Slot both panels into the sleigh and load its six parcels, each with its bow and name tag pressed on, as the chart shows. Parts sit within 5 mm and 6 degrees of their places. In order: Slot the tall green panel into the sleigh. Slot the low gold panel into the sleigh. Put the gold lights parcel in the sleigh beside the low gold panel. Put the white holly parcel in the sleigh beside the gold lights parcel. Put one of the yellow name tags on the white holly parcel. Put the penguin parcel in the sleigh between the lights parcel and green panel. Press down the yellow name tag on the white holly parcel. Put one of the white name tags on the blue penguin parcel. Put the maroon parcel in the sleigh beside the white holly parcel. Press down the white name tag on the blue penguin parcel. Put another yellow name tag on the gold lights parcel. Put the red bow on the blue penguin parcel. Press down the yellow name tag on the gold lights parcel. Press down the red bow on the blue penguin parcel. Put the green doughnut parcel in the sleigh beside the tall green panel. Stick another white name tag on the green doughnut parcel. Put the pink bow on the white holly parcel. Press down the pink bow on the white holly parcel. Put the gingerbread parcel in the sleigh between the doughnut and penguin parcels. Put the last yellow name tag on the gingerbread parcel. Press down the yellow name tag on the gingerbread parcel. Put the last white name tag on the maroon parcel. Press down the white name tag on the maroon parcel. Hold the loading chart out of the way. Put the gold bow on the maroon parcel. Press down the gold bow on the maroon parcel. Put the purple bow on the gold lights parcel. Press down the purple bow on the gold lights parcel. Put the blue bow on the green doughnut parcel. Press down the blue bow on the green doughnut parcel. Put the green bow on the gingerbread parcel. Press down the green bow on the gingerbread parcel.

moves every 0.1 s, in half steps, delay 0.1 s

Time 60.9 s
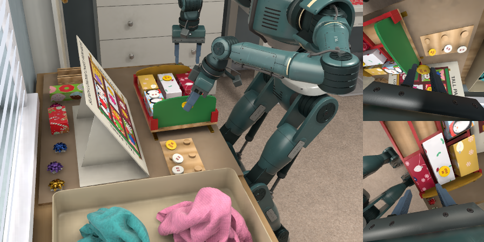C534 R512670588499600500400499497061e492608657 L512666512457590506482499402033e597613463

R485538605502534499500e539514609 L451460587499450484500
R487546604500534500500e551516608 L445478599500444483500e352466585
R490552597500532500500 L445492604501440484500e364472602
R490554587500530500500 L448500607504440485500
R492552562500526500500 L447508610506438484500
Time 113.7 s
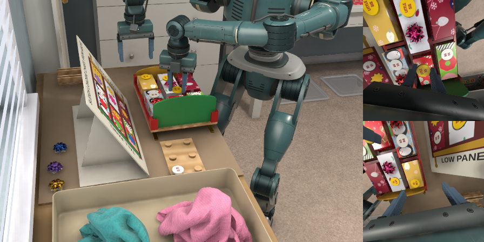C534 R469664576500600500404500472090e453612649 L505677546500600500598500481033e572612514

L502526499
L503526501
L501522502500498500500
L500516500
L500512500
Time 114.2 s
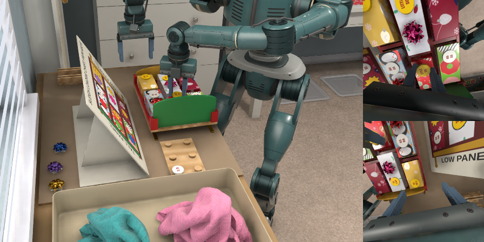C534 R469664576500600500404500472090e453612649 L505682546500600500598500481033e572615514

L500508500
L500504500500500500510
L500502500500500500508
hold
hold
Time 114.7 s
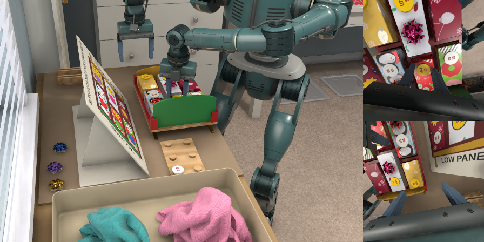C534 R469664576500600500404500472090e453612649 L505684546500600500598500482041e572616515

L500498500
L500488500
L499478498500500500477
L499484498
hold
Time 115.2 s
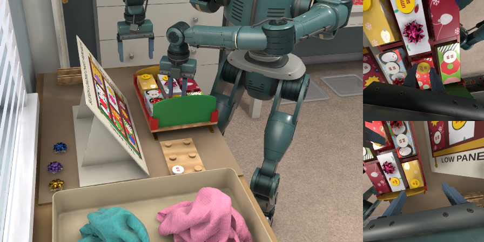C534 R469664576500600500404500472090e453612649 L505681546500600500598500482027e572615514

hold
L500502500
L500508500
L500514500
L500514500
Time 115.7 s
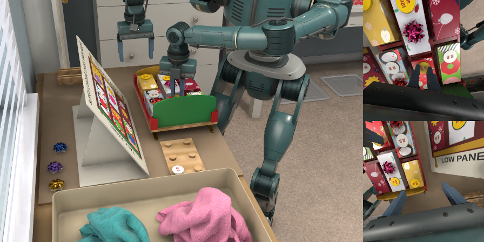C534 R469664576500600500404500472090e453612649 L505682546500600500598500482018e572615514

L500510500
L500508500
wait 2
L500478500500506500500
L502446499500512500527
L513428494500516500500
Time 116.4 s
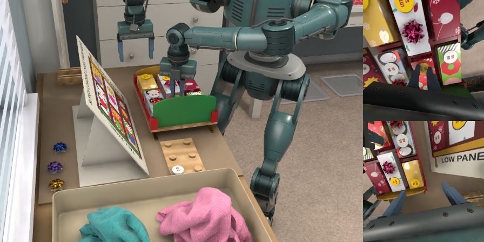C534 R469664576500600500404500472090e453612649 L505682546500600500598500480018e572614514

L530434487500522500500
L563452471500530500500
L594470457500534500500
L611484450502534499500
L616492449501534497500
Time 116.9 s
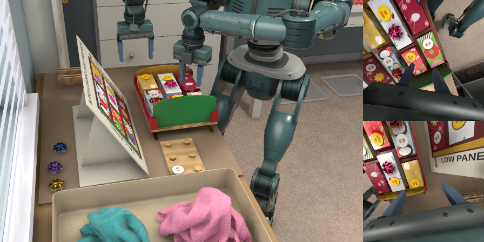C534 R468664576500600500404500472090e453612649 L519666540499600500590501457044e585606504

L620496448501536497500
L620498448502534499500
L619500447502534499500
L619502447499534498500
L619504447499532498500
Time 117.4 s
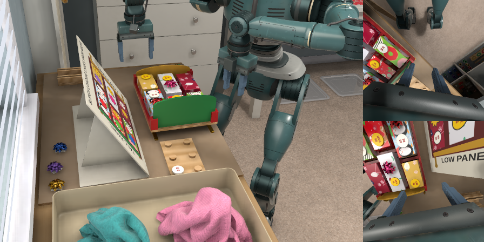C534 R469664576500600500404500472090e453612649 L551665527499600501571501430044e618605492

L619504447501532497500
L621504446501532497500e646504528
L619504447502532499500
L618504450502532499500
L618506450501532497500
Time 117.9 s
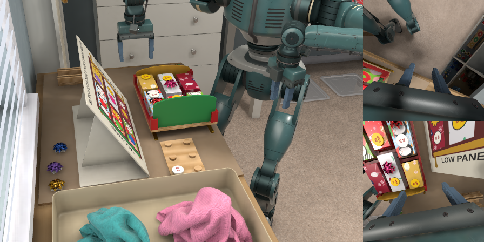C534 R469664576500600500404500472090e453612649 L585666512499600500546501411044e659608498

L617508448499532498500
L613508449499530498500
L592506458501524497500
L567504470501518497500
L535502483500510500500
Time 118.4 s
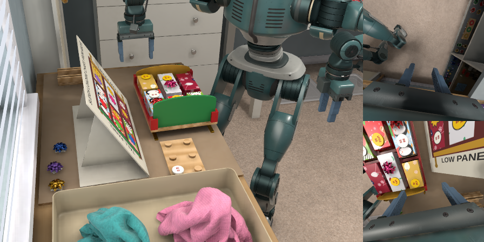C534 R469664576500600500404500472090e453612649 L615667500500600500520500402044e687613520

L511500495
hold
hold
B500500499
B501501495
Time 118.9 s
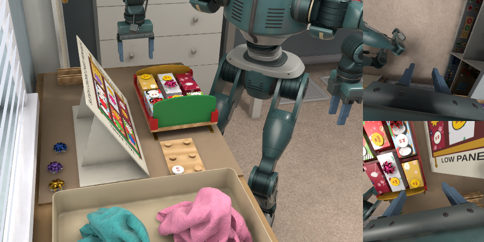C534 R469664576500600500404500472090e453612649 L620667498500600500515500401044e690613524

B503503486
B505506476
B508508466
B510509458
B511510450
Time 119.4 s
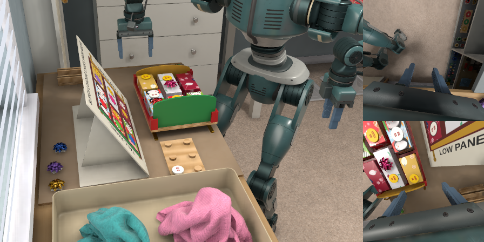C534 R467664582500600500402500480090e457612655 L611667491500600500507500400044e685613513

B513512442
B514514436
B516515431
B517515427
B517516424
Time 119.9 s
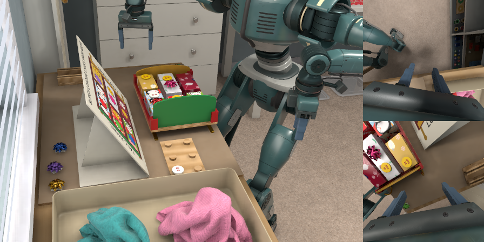C534 R467664600500600500400500505090e474612673 L584667477500600500482500402044e662613482

B518516422
B518516422
B517516424
B517515426
B517515428
